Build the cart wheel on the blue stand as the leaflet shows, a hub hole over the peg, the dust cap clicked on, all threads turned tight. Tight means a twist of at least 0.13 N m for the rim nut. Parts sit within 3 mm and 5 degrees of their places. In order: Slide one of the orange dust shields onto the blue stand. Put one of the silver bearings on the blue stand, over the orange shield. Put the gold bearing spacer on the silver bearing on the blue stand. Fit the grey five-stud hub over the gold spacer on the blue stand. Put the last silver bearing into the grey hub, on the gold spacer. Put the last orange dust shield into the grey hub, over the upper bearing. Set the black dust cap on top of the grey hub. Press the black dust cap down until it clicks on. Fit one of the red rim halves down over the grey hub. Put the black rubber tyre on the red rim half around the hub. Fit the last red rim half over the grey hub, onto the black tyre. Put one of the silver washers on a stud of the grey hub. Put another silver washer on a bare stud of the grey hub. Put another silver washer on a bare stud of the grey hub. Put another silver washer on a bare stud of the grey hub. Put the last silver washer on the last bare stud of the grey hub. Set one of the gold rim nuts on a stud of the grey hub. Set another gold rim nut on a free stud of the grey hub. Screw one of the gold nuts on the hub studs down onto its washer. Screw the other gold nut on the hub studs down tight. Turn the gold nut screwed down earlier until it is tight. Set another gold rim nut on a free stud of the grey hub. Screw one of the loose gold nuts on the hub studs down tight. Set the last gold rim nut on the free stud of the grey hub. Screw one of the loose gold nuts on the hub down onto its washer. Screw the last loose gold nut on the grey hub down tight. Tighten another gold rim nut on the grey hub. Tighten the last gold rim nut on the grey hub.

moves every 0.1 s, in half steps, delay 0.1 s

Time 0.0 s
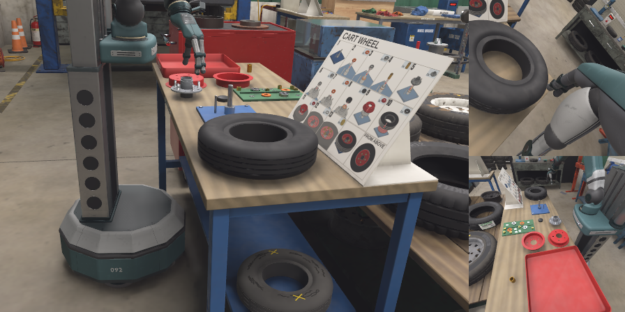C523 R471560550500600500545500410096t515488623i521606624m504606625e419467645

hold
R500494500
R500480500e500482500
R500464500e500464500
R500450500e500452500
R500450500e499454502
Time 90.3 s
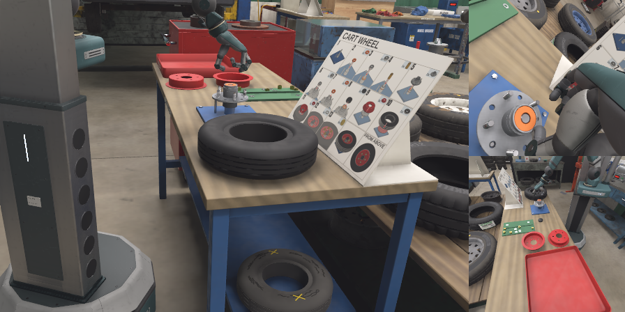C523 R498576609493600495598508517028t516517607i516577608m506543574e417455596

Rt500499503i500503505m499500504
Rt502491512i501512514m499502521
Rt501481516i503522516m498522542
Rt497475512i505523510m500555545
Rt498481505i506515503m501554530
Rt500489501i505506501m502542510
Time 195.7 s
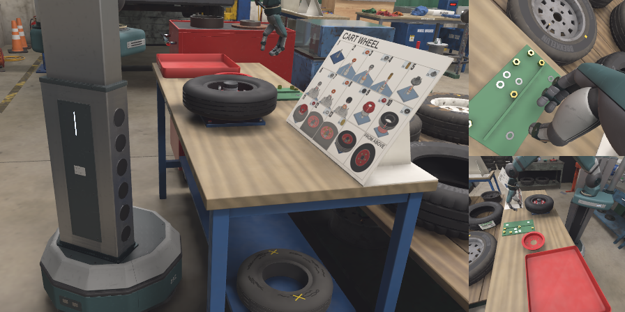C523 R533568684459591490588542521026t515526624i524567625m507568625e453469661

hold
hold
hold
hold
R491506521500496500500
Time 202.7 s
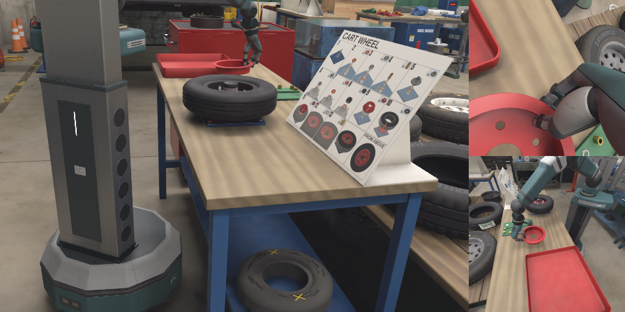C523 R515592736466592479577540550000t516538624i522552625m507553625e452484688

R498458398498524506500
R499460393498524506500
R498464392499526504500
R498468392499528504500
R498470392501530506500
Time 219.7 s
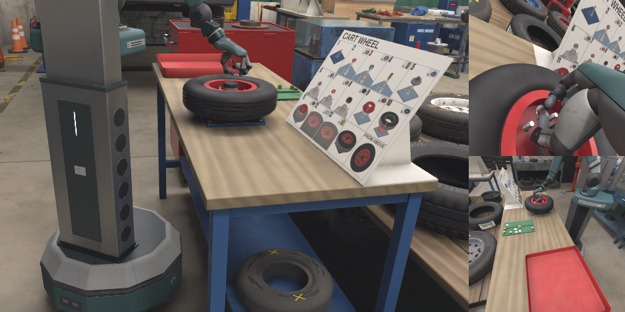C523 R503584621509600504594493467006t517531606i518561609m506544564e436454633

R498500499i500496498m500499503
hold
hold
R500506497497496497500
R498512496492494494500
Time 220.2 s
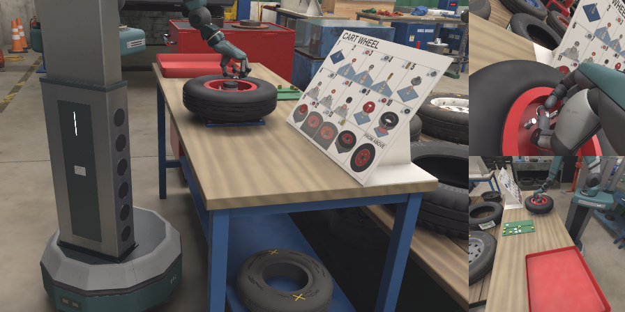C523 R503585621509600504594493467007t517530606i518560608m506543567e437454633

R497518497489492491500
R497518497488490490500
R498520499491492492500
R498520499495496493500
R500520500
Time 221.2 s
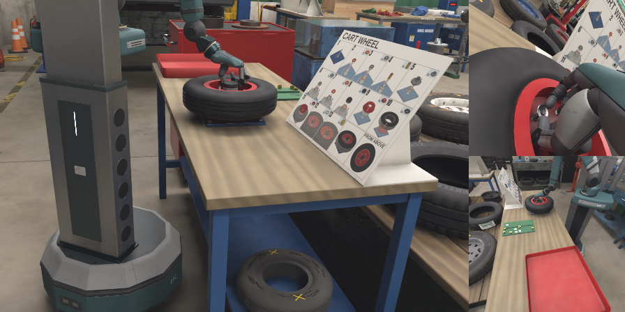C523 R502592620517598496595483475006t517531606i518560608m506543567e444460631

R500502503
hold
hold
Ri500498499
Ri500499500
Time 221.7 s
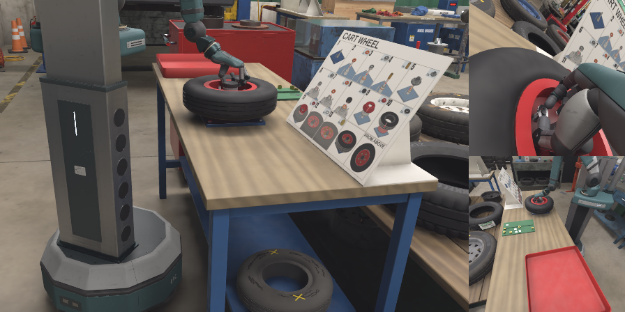C523 R503592620517598496595483476006t516531606i518560608m506543567e444460631

Rt500499500i500501500
Rt500496502i500503500
Rt499494501i499505499
Rt500497500i499506500m500500502
Rm500500504
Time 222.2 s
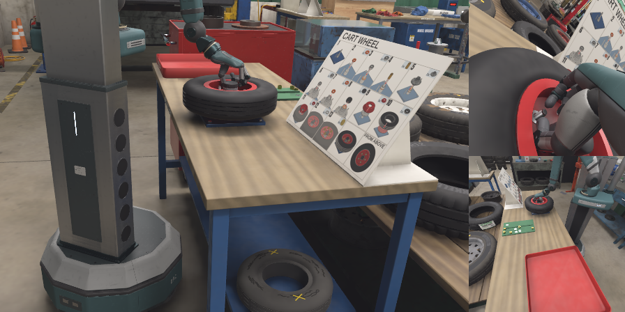C523 R503592620517598496595483476012t516526607i518564608m506543568e444460631

Rt501501499i500502500m500500505
Rm500500504
Rm500500503
R500496500t501500500
R500482500
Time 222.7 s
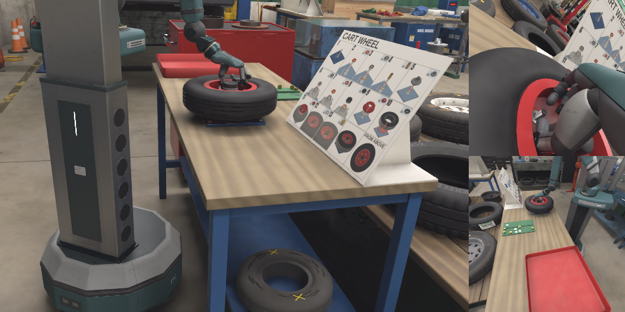C523 R503592620517598496595483476013t517527606i517567608m506543573e444460631

R500466500
R500460500
R499464502
R500478500
R500492500
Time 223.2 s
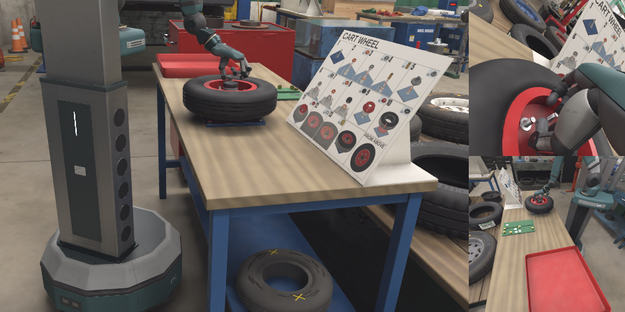C523 R503584620517598496595482476014t517527606i517567608m506543574e437454633

hold
hold
R500476500t499497500i499503500
R506452505500498500500
R525446526500492503500
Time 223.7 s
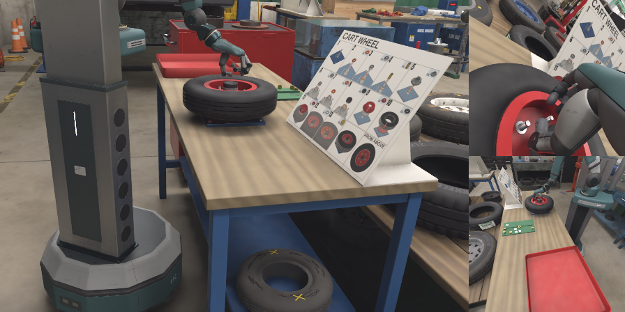C523 R503581620517598496595482476016t517525606i517568608m506543574e436453634

R548458549502486504500t500499500i500501500
R571478568501482506500
R582494580501480506500
R586510588501478506500
R584520589501480506500
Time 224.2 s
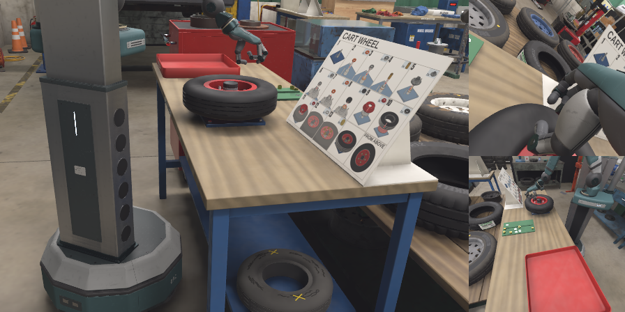C523 R520575637513599499599487491018t517524606i517570608m506543574e436453641

R586526588502482504500
R584528587502484504500
R583534588501484506500
R581538587499484504500
R581542584500486503500
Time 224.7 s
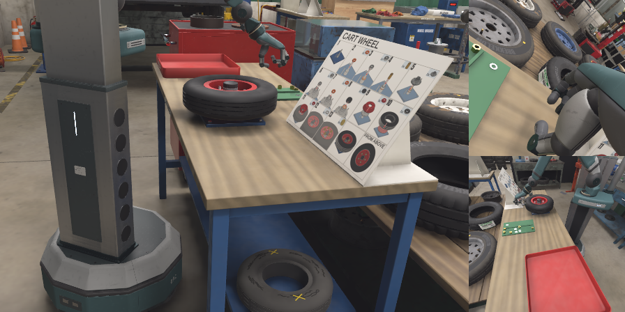C523 R539581656508600500600492505018t517524606i517570608m506543574e448462647

R581544584500488503500
R580548583499488504500
R576552580499488504500
R571558574500490503500
R563562565500492503500
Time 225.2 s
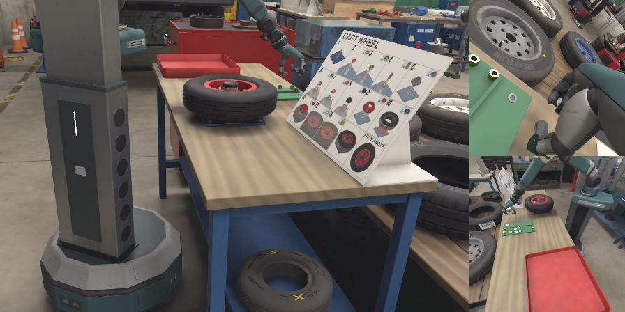C523 R560593677503600500599497516018t517524606i517570608m506543574e463482656

R546556548
R528544528500498500500
R513526513
R503510505
hold
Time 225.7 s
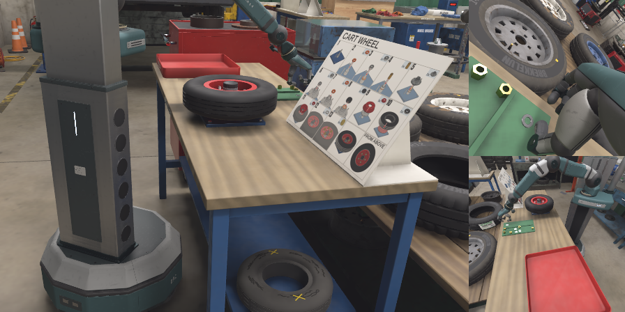C523 R568604685501600500598499520018t517524606i517570608m506543574e470500662

hold
R500526500500500500500
R500550500
R499558502
R500542500
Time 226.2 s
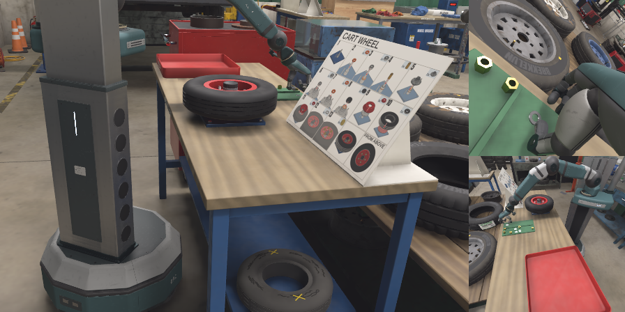C523 R568612686501600500598499520018t517524606i517570608m506543574e471506662

R498522499
R498508499
hold
hold
Rt501505500i501495500
hold
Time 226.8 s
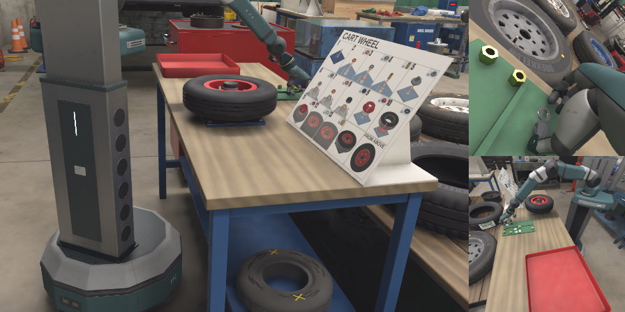C523 R568614685502600500598498520017t517524606i517569607m506543574e472508662

hold
Ri500495500
hold
Rt500497501i500496501
Ri501496501
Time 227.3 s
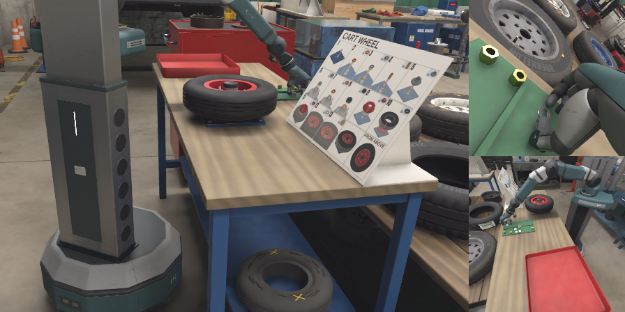C523 R568614685502600500598498520010t517528606i518562608m506543574e472508662

Ri501496500
Rt500498500i501495500
Ri500495500
Ri500495500
Rt500502499i500500499
Rt500505499i500499499m500500497
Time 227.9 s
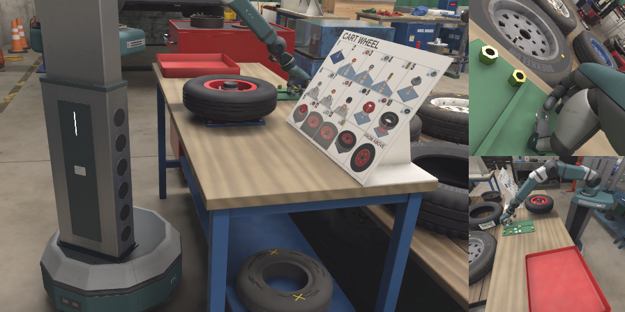C523 R568614686502600501598498520010t517525607i519556608m506543574e472508662

hold
Rt500504499i501497499m500500497
Ri501496498m500500497
hold
Rt499503499i500495498m500500497
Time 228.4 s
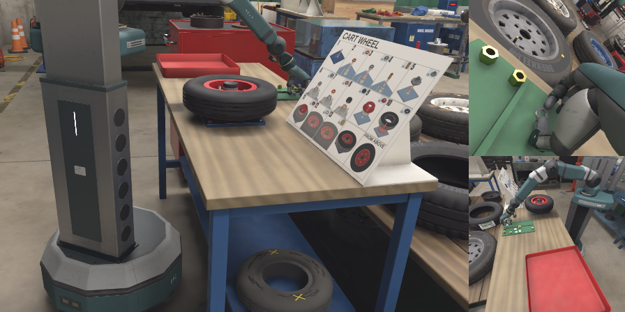C523 R568614685502600500598498520008t518528607i519558608m506543569e472508662

hold
R500492500m500500497
R500468500
R500442500
R500424500m500501498
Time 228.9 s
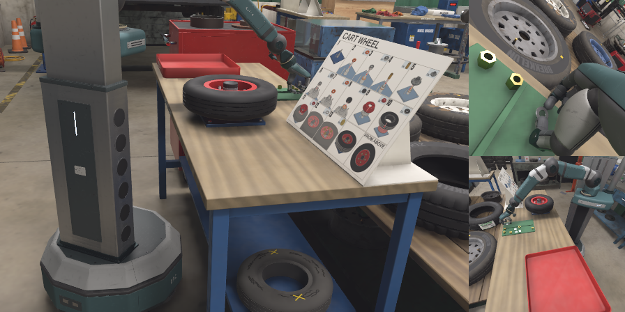C523 R568610686501600500598499520007t518529607i518559609m506543566e471506662

R500420500
R503418500
R500420500
R500420500
R500422500
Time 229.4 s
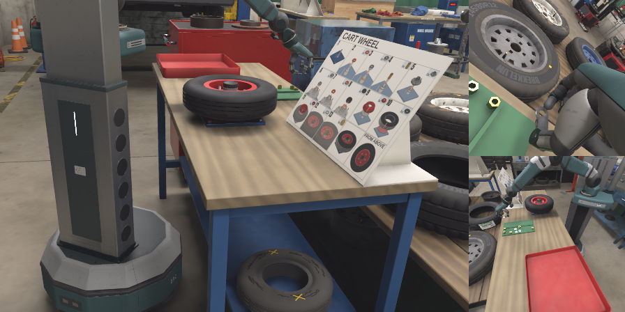C523 R568588685502600500598498520008t518529607i518559609m506544564e466490661

R500422500
R500436500497496497500
R499458502492488494500
R497482503488484493500
R497494503486480491500
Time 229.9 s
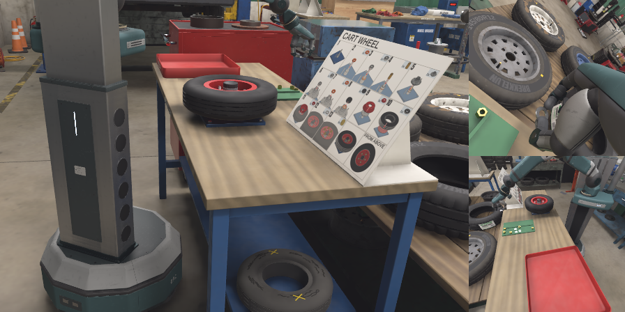C523 R568574686505600496596496527008t518529607i518559609m506544564e462482660

R499498502485480490500
R497500500485480490500
R499502502488482490500
R499502502489484491500
R499502502492490494500
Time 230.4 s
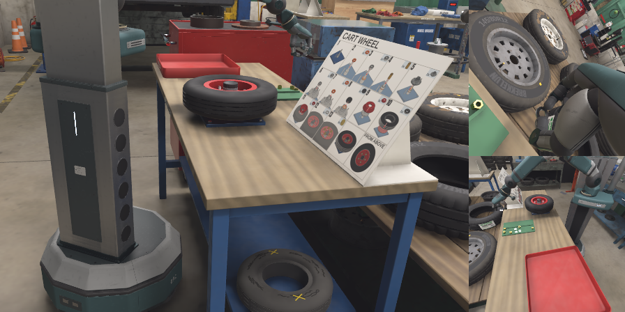C523 R568574685515598486590493543008t518529607i518559609m506544564e461480661

hold
hold
Rt498502497i501494497
hold
B498500502
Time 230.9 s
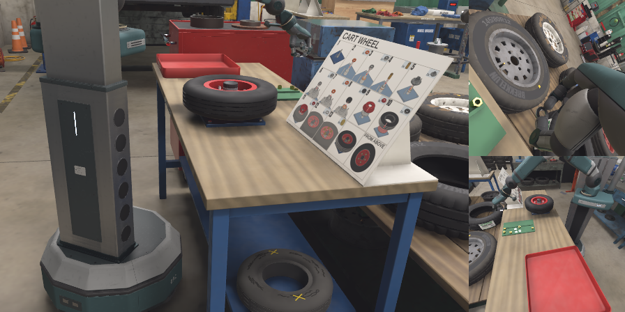C523 R568574686517597485589492545008t517529607i518559609m506544564e461480661

B492500507
B484500515
Rt500501499i501495497m500500501 B474499524
R497498500t500500499i501496498m500500502 B465499532
R497498500500498500500 B457498538
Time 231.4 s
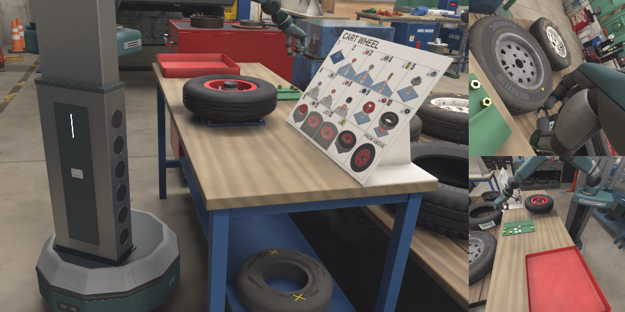C523 R561574688517597486586492550008t517529607i518559608m506544565e456480657

R498498499i501496498m500500502 B450498544
B443497550
B437497554
B433496559
R500498500 B430496561
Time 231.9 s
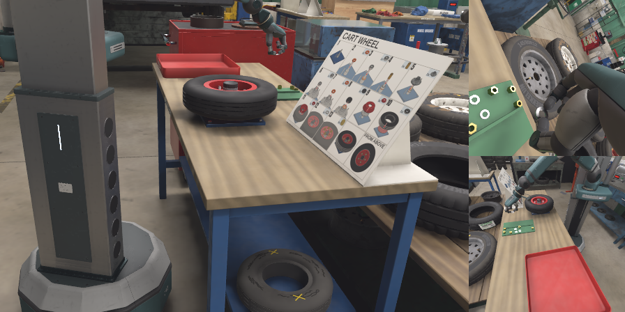C523 R540574691520597489575492565008t517528606i519558608m506544567e442480641

B427496564
R499500502 B425496564
B426495566
B427495565
B429496562
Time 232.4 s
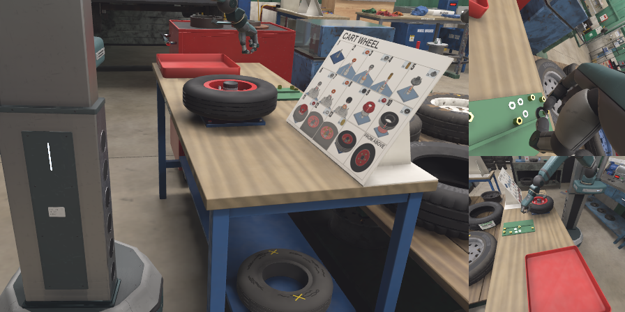C523 R511574689522597494558492581008t517528606i519558608m506544567e428480618

B432496558
R501500498 B437496555
B442497551
R502502501 B448497543
B455498538
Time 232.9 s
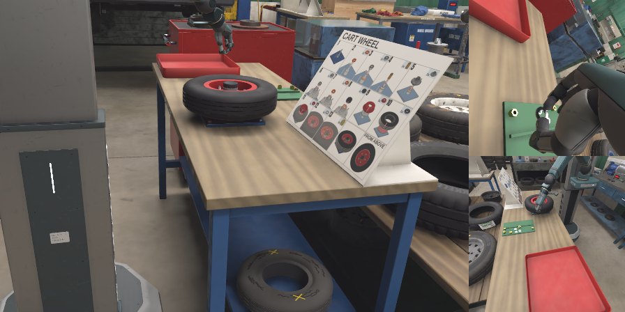C523 R490574682523597498541492591008t517528606i519558608m506544567e422480596

B463498532
B472499523
B481499516
R503500500 B491499508
B493499504
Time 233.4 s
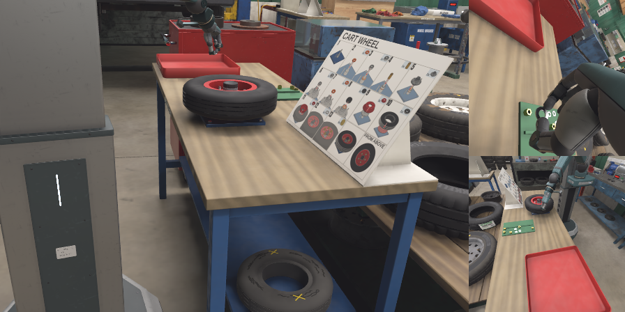C523 R483574677523597500534492594008t517528606i519558608m506544567e421480586

B485499502
R500500500500500500500 B469499501
B455499498
B445500495
B440500495
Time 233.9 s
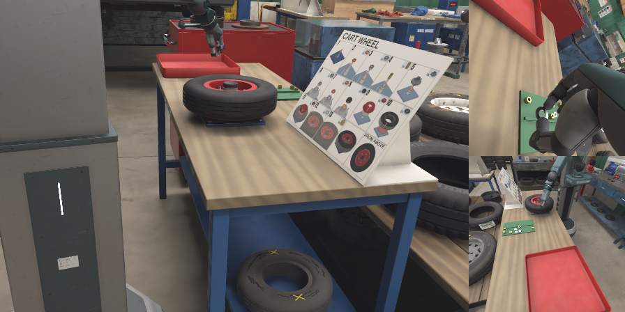C523 R486574666523597500533492594008t517528606i519558608m506544567e425480576

B440500495
B445500496
B455500495
B469500495
B484500496
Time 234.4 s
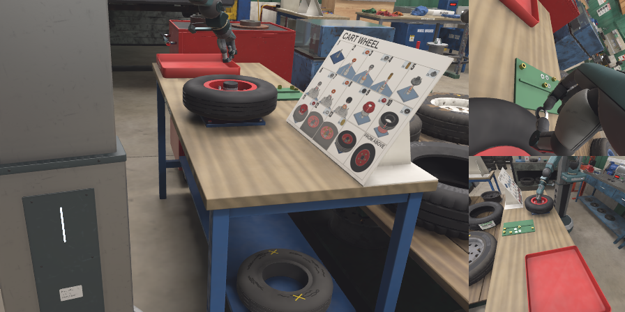C523 R498574638523597500534492594008t517528606i519558608m506544567e437480547

hold
hold
B499500502
B497500503
B495500502
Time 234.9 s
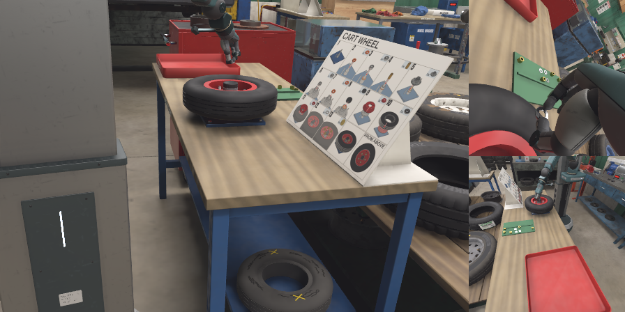C523 R500574637523597500534492594008t517528606i519558608m506544567e438480545

B495500501
B494500500
B493500500
B492500499
B492500499
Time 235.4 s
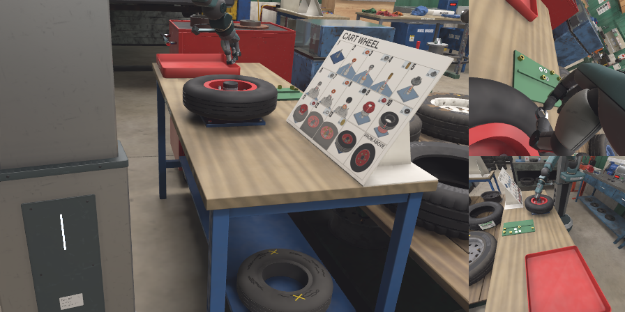C523 R500574634523597500534492594008t517528606i519558608m506544567e439480543

B491500499
B491500500
B490500500
B490500499
B489500499
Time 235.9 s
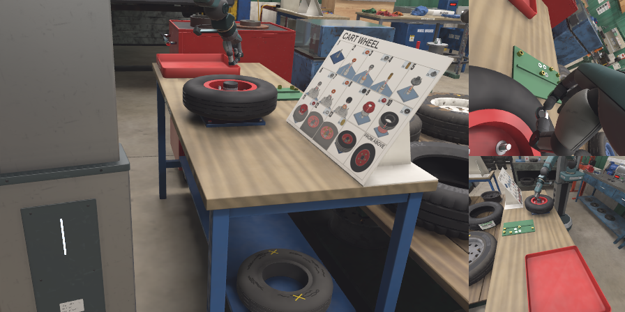C523 R502574630523597500534492594008t517528606i519558608m506544567e441480539

B489500499
B488500500
B488500500
B489500500
B489500500
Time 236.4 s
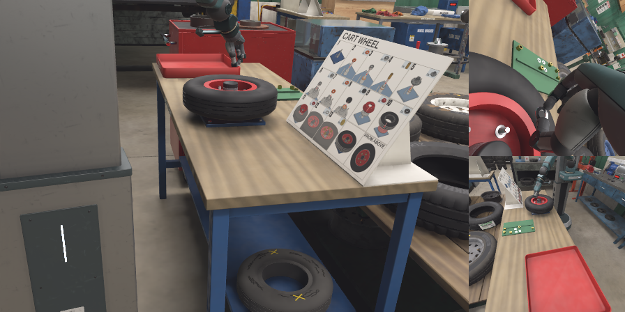C523 R505574624523597500534492594008t517528606i519558608m506544567e443480532

B489500500
B489500500
B489500500
B490500500
B490500500
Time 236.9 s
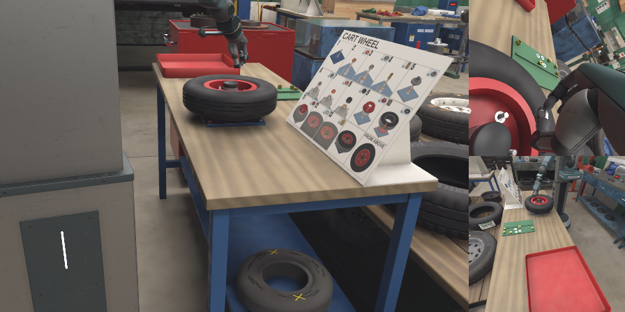C523 R507574619523597500534492594008t517528606i519558608m506544567e445480527

B491500500
B491500500
B492500500
B493500500
B494500500
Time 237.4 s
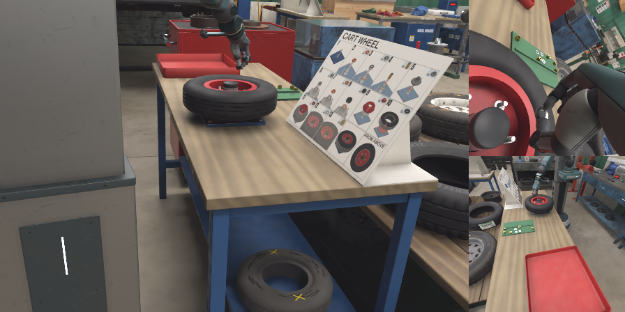C523 R509574614523597500534492594008t517528606i519558608m506544567e447480523

B495500500
B496500500
B497500500
B497500500
Rt501501500m500499501
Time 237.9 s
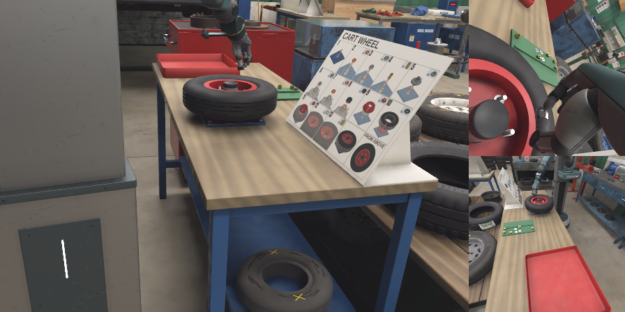C523 R510574613523597500534492594008t517528606i519558608m506544567e448480521

hold
hold
hold
hold
hold
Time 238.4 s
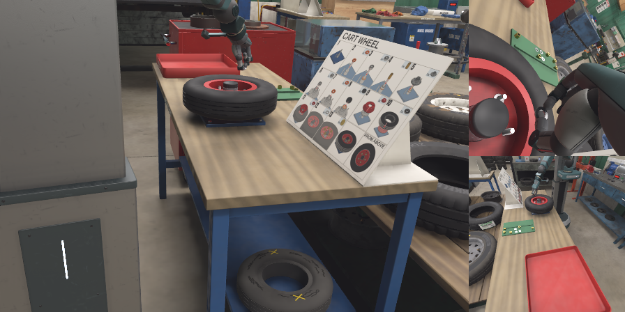C523 R510574612523597500534492594008t518528607i519558608m506543568e448480521

hold
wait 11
R502502491498496496500
R504508485494490492500
R504526483494490492500
R504542488495492493500
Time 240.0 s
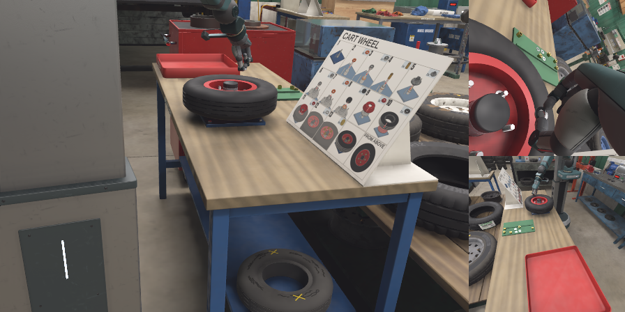C523 R510575610526597498530494595008t518528607i519558608m506543568e448480521

R502548494
R500542497
R498524499
R500510500
hold
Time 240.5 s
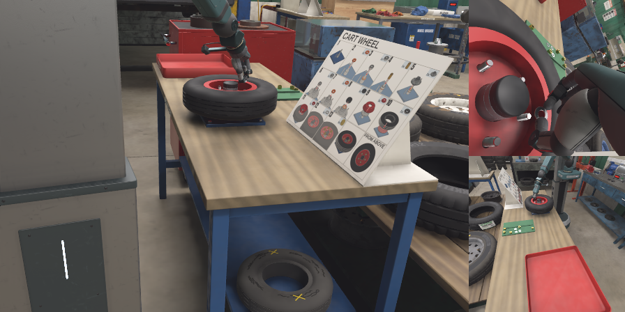C523 R511585609528596497528494596008t518528607i519558608m506543568e450484523

hold
R500502500507504498500
R501506498514508499500
R501508498520510498500
R503510500520510498500
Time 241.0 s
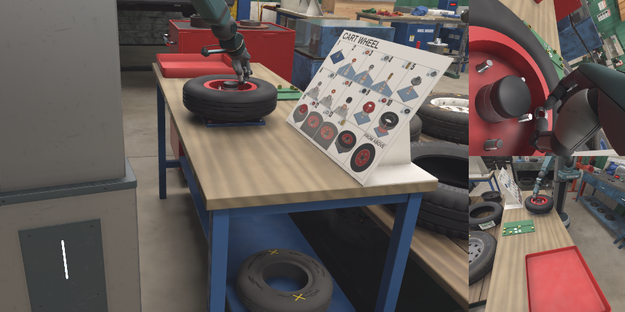C523 R511585609529596501530490595008t518528607i519558608m506543568e450484522

R503510500520510498500t499502498
R503512500520508498500
R502514501517506498500
R502518501511504499500
R500520500506502499500
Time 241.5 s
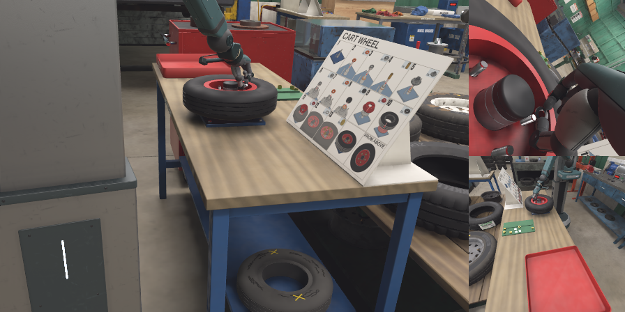C523 R512588610531594516537473589008t517528607i519558608m506543568e451486523

R500516500
R500508500
R500504500
R501504498
R504502498
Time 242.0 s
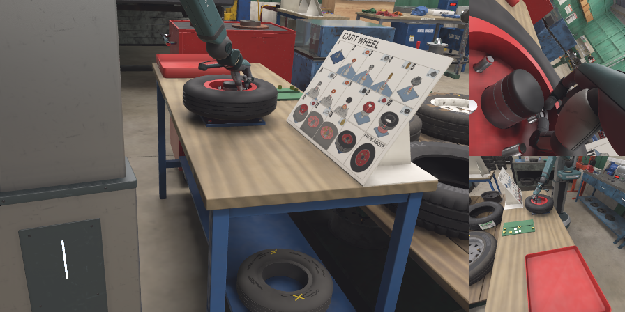C523 R512591610532593517538471588008t517528607i519558608m506543568e451487524

hold
hold
R500502500
hold
Rt500501500i500497499
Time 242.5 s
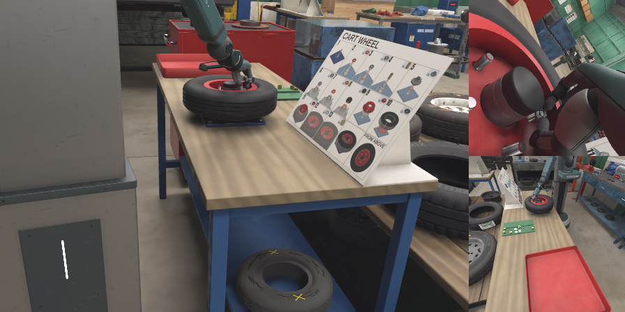C523 R512592610532593517538471588007t517528606i519558608m506543568e452487523

Rt500501500i500499500
Rt500499500i500501500
Rt500496500i500504500
Rt500494500i500505500
Rt500498500i499508500m500500502
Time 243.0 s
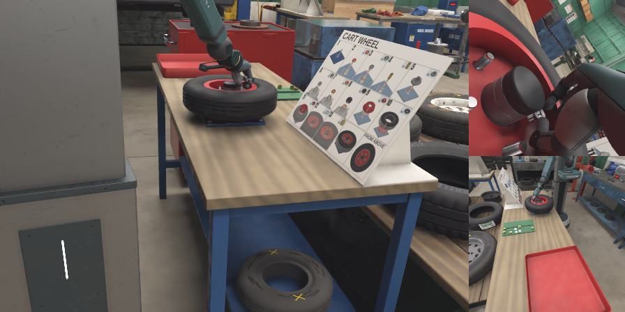C523 R512592610532593517538471588009t517527607i519559608m506543568e452487523

Rt500502500i499508500
Ri499507500
R500500500
hold
R500496500
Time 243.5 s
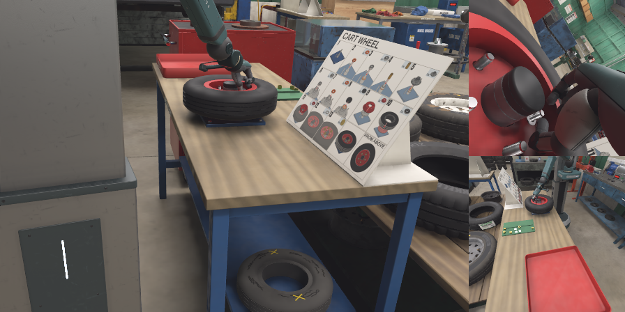C523 R512591610532593517538471588014t517527607i518569608m506543570e452487523

R500484500
R500470500i500499500m500500501
R500464500i500498500m500500503
R500468500m500500503
R500480500m500500503
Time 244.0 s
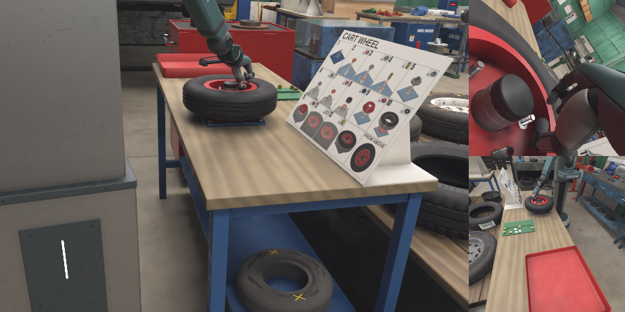C523 R512586610532593517538471588014t517527607i517568608m506543572e450483522

hold
hold
hold
R502494501499504507500t500497500i499503500
R503488500499508514500
